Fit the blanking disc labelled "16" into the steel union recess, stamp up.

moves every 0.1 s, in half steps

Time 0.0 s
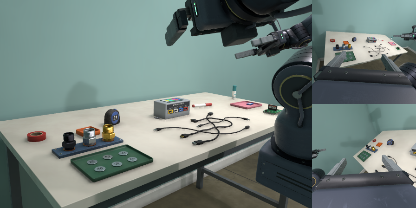C513 R578501480406525476487538591110e678435456 L521495362481528594596483524110e606458318

L500500500500500500495
L495506507498498499500
L487514517494496498485
L474532533488492493500
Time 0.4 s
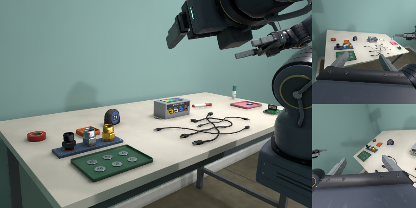C513 R578501480406525476487538591110e678435456 L519497364480531593595483527095e606457319

L461550551479486488490
L450564562473482486500
L446570567472480485490
L444574568472480485500e431454535
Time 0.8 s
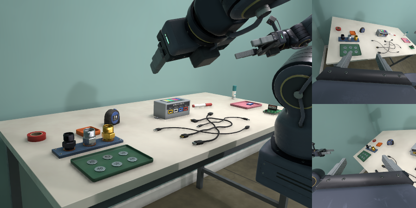C513 R578501480406525476487538591110e678435456 L509510378473549583589479541075e596447325

L444574566472480485489
L444574566472480485500
L447574565471480487490
L447574565471480487500
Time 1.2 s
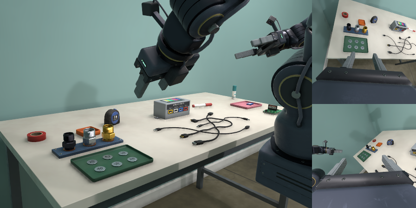C513 R578501480406526476487538591110e678435456 L497526391469568567580480557054e577438336

L448574562473480486490
L448578563473480486500
L448578562473480487500
L450578558471480487500
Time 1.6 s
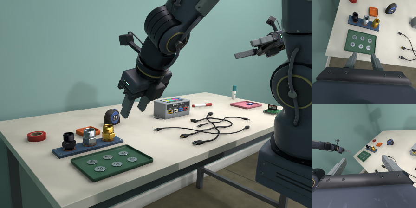C513 R578501480406526476487538591110e678435456 L487542404469582548569485570044e555434356

L452580557473480486500
R503498499 L455584556473480486500
L459586551473480487497
L464584544475482488497
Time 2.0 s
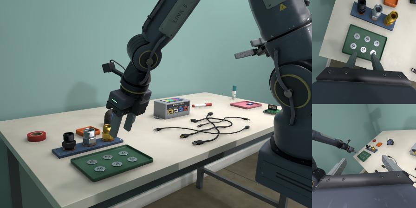C513 R578501480406526476487538591110e678435456 L478560415474593526558493582044e538439385

L473580532476484489500
L482562519482488491497
L492542510489492496500
L497520501494496498500
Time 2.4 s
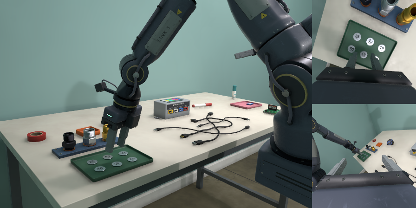C513 R578501480406526476487538591110e678435455 L474572419477597513551500586041e532450408

L503508499
L503500499
hold
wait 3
L501496498
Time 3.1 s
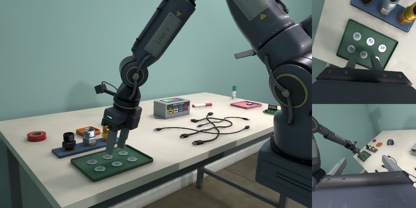C513 R578501480406526476487538591110e678435455 L474573419478597513551500586041e531451409

hold
hold
hold
L503508499
L502520501
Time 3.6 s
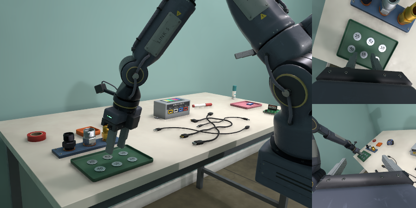C513 R578501480406526476487538591110e678435455 L474573419478597513551500586041e531451409

L502534501
L500540500
L501534498
L501522498
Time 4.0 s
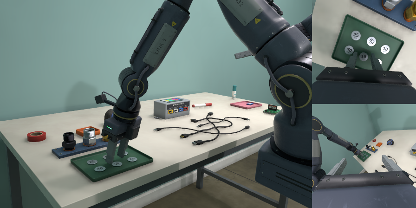C513 R578501480406526476487538591110e678435455 L474580420478597513551500586041e526456409

L503514499
L503510499
hold
hold
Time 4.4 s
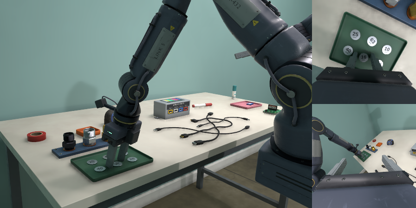C513 R578501480406526476487538591110e678435455 L474583420478597513551500586041e524457409

hold
L500496500500500500460
hold
hold
hold
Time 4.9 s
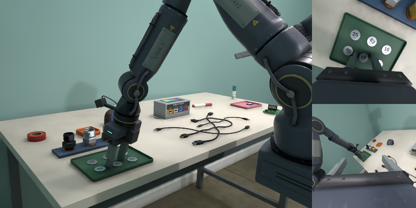C513 R578501480406526476487538591110e678435455 L474582420478597513551500586034e524457409

hold
hold
hold
L503488499
L501474498
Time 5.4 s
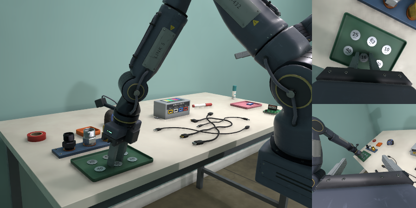C513 R578501480406526476487538591110e678435455 L474582420478597513551500586029e525456409

L499452502499502497500
L495434509498502495500
L482424525496506494500
L469424542495508492500
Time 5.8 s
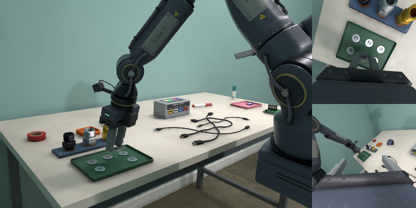C513 R578501480406525476487538591110e678435455 L472570422481597512553500585029e533452412

L454444559493508491500
L444470568493506491500
L438490577493508491500
L441500576495508492500
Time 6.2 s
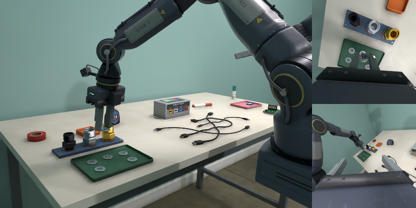C513 R578501480406526476487538591110e678435455 L461562436488599507557501582029e533460422

L445504571495508492500
L451506560497506492500
L466504543498504495500
L479502526
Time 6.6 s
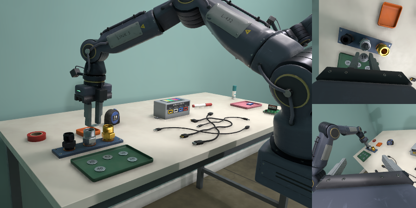C513 R578501480406526476487538591110e678435455 L452563449495600504561500579029e525473428

L491498512500502500500
hold
hold
hold
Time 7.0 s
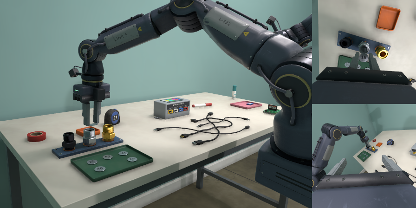C513 R578501480406526476487538591110e678435455 L450563450495600504561500579029e524475428

L496506505
L490514509
L486520509
L488518508
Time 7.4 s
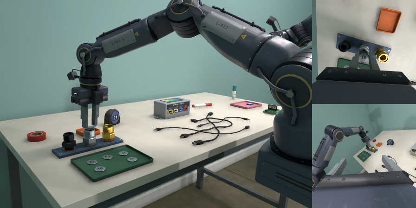C513 R578501480406526476487538591110e678435455 L448567452495600504561500579029e522479428

L491514507
L494508504
L495506502
L497502503
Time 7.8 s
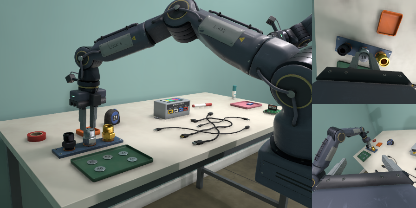C513 R578501480406526476487538591110e678435455 L446569453495600504561500579029e520482428

L499502502
L499500502
hold
hold
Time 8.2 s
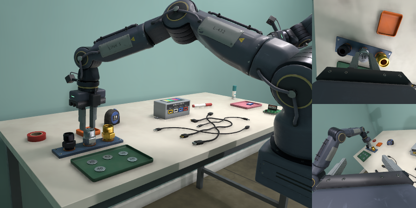C513 R578501480406525476487538591110e678435455 L446569453495600504561500579029e519483428

L500500500502500501510
L500500500502500501508
hold
hold
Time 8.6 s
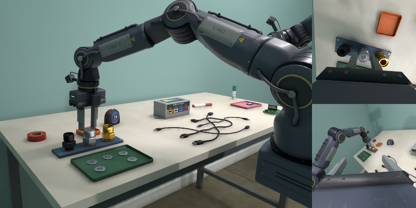C513 R578501480406525476487538591110e678435455 L446569454495600504561500579037e519483428

hold
L503492497
L506480496499500502506
L512460490504500506500
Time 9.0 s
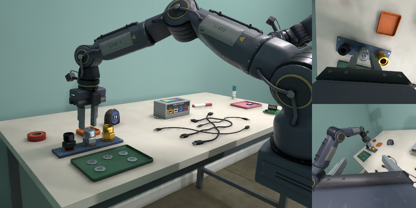C513 R578501480406526476487538591110e678435455 L447566453494600504561500579037e520482428

L521444484508500512517
L528438477514500518500
L535438475517500524515
L539440470520500525500
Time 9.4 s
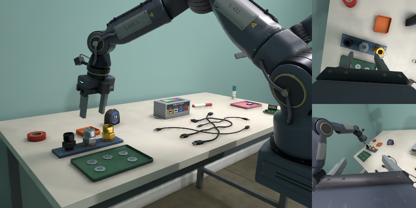C513 R578501480406525476487538591110e678435455 L452554449480597515561500579064e530464424

L539446470519500524506
L531462475512500518500
L521476484506500511500
L509488493
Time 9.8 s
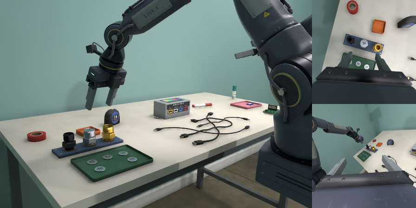C513 R578501480406525476487538591110e678435455 L458547444469592523561500579070e539450415

L503496497502500501500
hold
hold
L503498499
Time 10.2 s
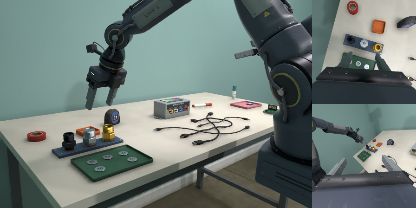C513 R578501480406526476487538591110e678435455 L458547444469592524561500579070e539449414

hold
hold
hold
hold
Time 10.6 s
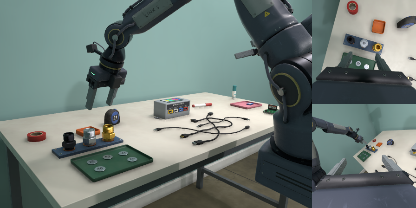C513 R578501480406526476487538591110e678435455 L458547444469592524561500579070e539449414

hold
hold
hold
hold
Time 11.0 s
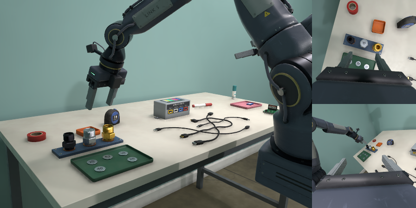C513 R578501480406526476487538591110e678435455 L458547444469592524561500579070e539449414

done
